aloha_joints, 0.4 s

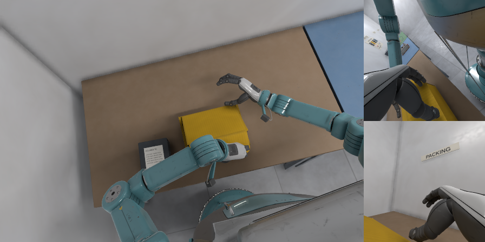R joints 44 24 -80 56 34 32 61, 540 -25 150, 20 85 -48, 80 14 59, 70, tips 15 4 124, 21 89 125, 4 89 125. L joints 40 30 -65 126 50 -79 -13, 289 30 194, 11 13 -99, -1 99 13, 70, tips 15 -5 124, 21 -90 126, 4 -89 125. Torso joints 486. Base. Camera 131 133 1096, 34 2 -94, -22 -97 -10
[0.693, 0.520, -1.134, 2.200, 0.871, -1.379, -0.220, 0.73, 0.015, -0.005, 0.124, 0.021, -0.090, 0.126, 0.004, -0.089, 0.125, 0.776, 0.413, -1.398, 0.980, 0.590, 0.554, 1.057, 0.73, 0.015, 0.004, 0.124, 0.021, 0.089, 0.125, 0.004, 0.089, 0.125, 0.486, 0.000, 0.000, 0.000]

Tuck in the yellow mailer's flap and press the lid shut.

[0.658, 0.534, -1.172, 2.174, 0.748, -1.306, -0.264, 0.73, 0.015, -0.004, 0.124, 0.021, -0.090, 0.126, 0.004, -0.089, 0.126, 0.769, 0.397, -1.398, 0.958, 0.588, 0.564, 1.052, 0.72, 0.015, 0.005, 0.124, 0.021, 0.089, 0.125, 0.004, 0.089, 0.125, 0.486, 0.000, 0.000, 0.000]
